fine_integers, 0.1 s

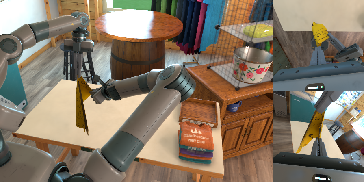R 660 -35 329, 54 67 -50, 84 -44 32, 2. L 637 26 434, -29 1 -96, 14 -99 -6, 2. Base. Camera -330 -479 1045, 82 18 -55, 23 -97 2
66012,-3532,32935,-20374,-14953,-14028,225,63745,2559,43420,-30641,-2316,4527,195,0,0,0

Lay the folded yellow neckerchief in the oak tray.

66155,-4086,33456,-19453,-15622,-13416,16,63858,2886,43667,-30909,-264,3831,0,-4,-7,0
